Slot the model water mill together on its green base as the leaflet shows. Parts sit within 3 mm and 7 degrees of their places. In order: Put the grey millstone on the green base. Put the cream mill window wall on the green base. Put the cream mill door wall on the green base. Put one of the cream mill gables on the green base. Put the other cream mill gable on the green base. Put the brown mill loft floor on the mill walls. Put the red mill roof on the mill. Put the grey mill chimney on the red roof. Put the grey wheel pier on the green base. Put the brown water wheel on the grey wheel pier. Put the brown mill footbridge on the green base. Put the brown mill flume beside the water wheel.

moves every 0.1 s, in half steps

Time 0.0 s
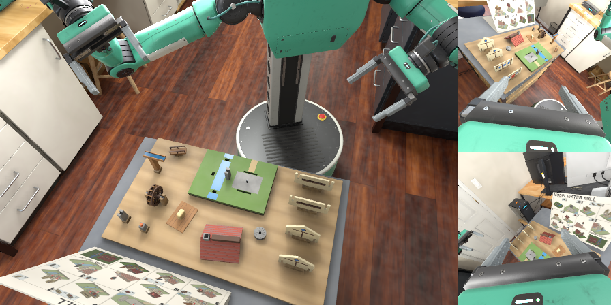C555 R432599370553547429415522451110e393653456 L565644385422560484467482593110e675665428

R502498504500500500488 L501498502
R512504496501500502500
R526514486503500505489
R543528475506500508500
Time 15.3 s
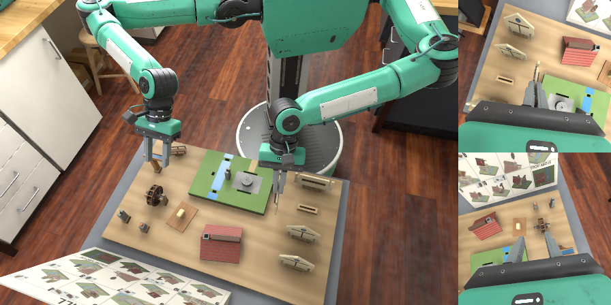C555 R431669362479585451408500539043e389619464 L511686346488590458403500526004e606626396

L468498512498560501500
L469496514498560501500
L469496514501560502500
L470498516501562502500
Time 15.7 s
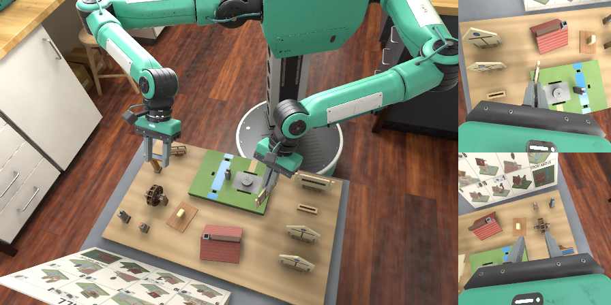C555 R431669362479585451408500539043e389619464 L503686349470590468426499567004e609629396

L470498516500562500500
L470498516500560500500
L469500519500560500500
L471500518498562501500
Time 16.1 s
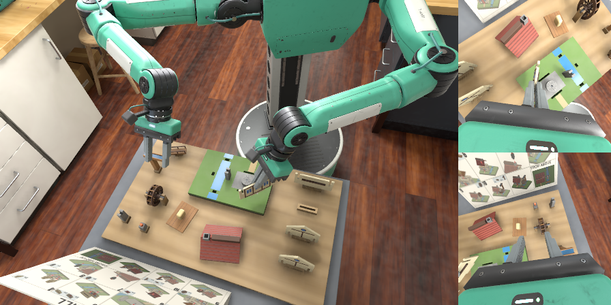C555 R431669362479585451408500539043e389619464 L496687352459590485464500593004e606634396

L473500517499562503500
L474502519501560502500
L474504519500560500500
L475508518498560501500
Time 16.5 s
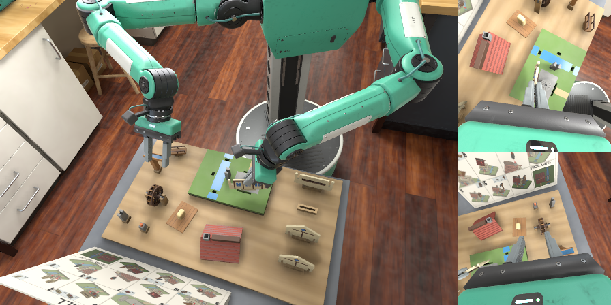C555 R431669362479585451408500539043e389619464 L490688355456590505510499599004e598639397

L481514515498550501500
L489520513500536500500
L495512507500518500500
hold
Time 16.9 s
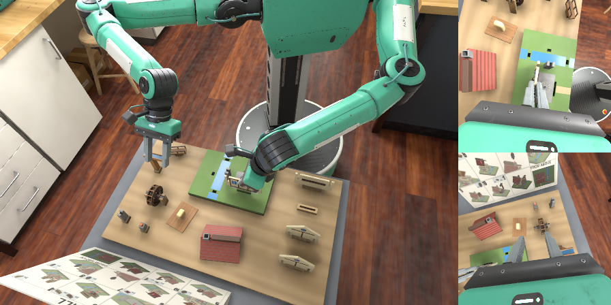C555 R431669362479585451408500539043e389618464 L487691357458589515532499595004e590642399

hold
L504498503
hold
L501502502
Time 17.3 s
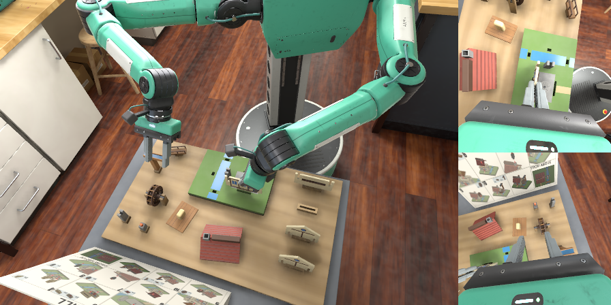C555 R431669362479585451408500539043e389618464 L488691357458590515532500595004e591642398

L500506500497502499500
L500508500
L501508502500500500500
L502508504
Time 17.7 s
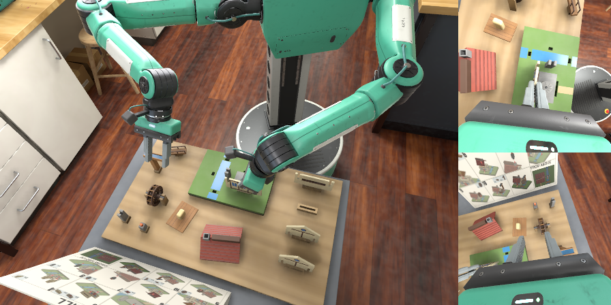C555 R431669362479585451408500539043e389618464 L487694357459590514533500594004e590643399

L502508504
L501508502
L501506502
L502504504
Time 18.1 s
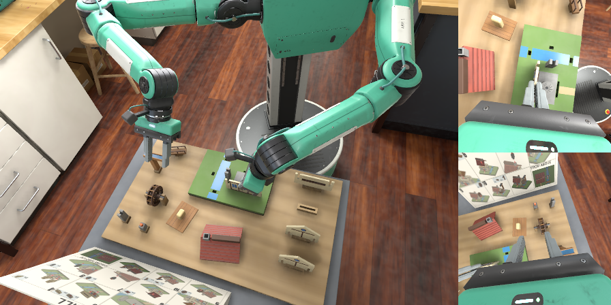C555 R431669362479585451408500539043e389618464 L487696357458590514533500594004e589644399

hold
hold
L503500501500500500510
hold
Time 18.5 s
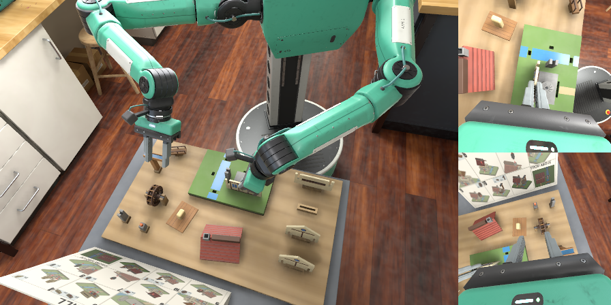C555 R431669362479585451408500539043e389618464 L487696357458590514533500595014e590644399

hold
hold
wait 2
R522498502500492500496 L502480504
R547498500500482500492 L505462504500498500500
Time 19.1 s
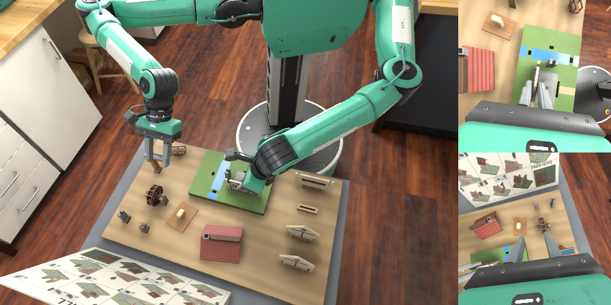C555 R433669362480585451407500537039e389616464 L487695357458590514533500594014e590644399

R574498499500470500500 L520444508500490500500
R594498498500460500496 L538434512500482500505
R605500497500456500500 L559438518499470503500
R607502497500454500496 L575448526500460504505
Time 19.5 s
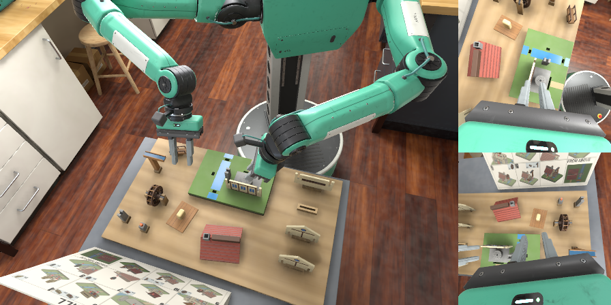C555 R452670361494585448401499510031e394601456 L495682359456589508519501598019e603637396

R608502499501452497500 L585458527502454504500
R608502499501454497496 L587464528502452504505
R606504498499454498500 L590470529501452502500
R606504500500454500500 L595472529499452503506
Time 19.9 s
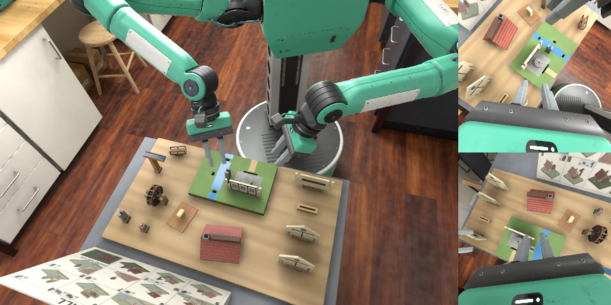C555 R476671360513586450403499475023e403590443 L514674365454588491482500598029e629630397

R606504500500454500500 L595476529499452503500
R608506499499454498500 L596480531499452503505
R606508498499454498500 L595482529499450503500
R605510501500454500500 L596484528501450502500
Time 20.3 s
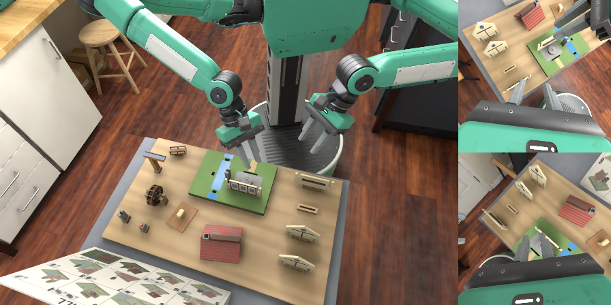C555 R500674360529586458418499443023e415583429 L535669371458587473447500585040e650624404

R605512501500454500500 L599486529499450503500
R604514499500454500500 L600488531498450501500
R602518500500456500500 L598492532498450501500
R600524501500456500500e556534430 L600494531498450501500e561488542
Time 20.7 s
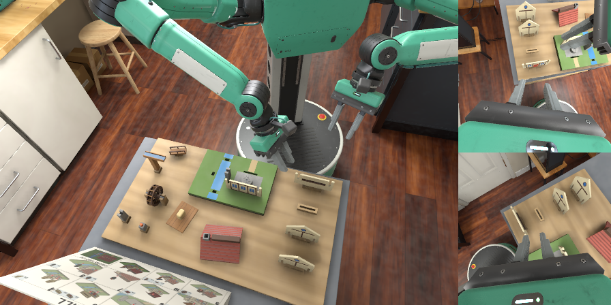C555 R523678360541587471442499419023e430582414 L557667377469585458419500559040e666622413

R593534500499458498500 L600498531498450501500e557490544
R580542501499462498500 L592504528498452501500e551498541
R555542500500474500500 L570512522500464500500
R527536499498488501500 L544516515499478498500
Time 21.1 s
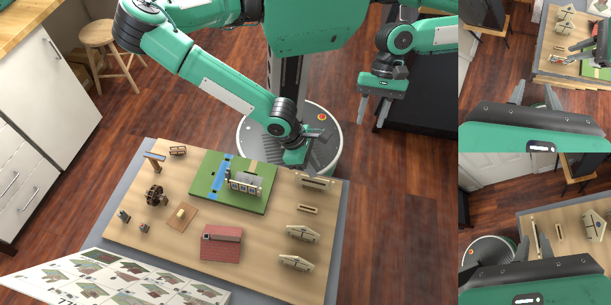C555 R541687360547587483466500406023e441592401 L577667383483584449404498528040e678621422

R507522501497496499500 L521512509499488498500
hold
hold
hold
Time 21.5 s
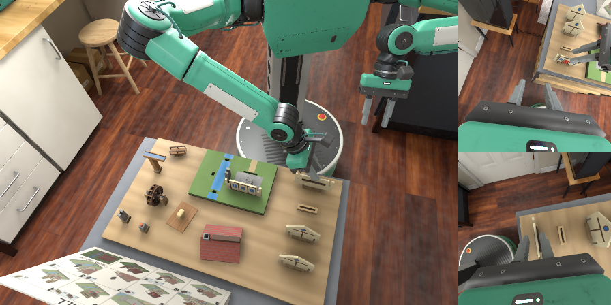C555 R542690360547586483468499405023e442593399 L579669384487584448403499523040e679622423

hold
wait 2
R498498501 L498500501
hold
R500500500
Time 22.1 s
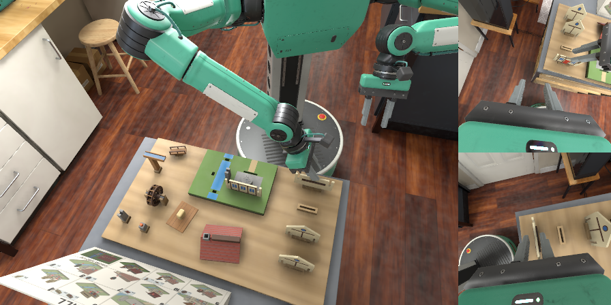C555 R542690360547586483468499405023e442593399 L579669384487584448403499523040e679622422

hold
hold
R499514503
R501528502
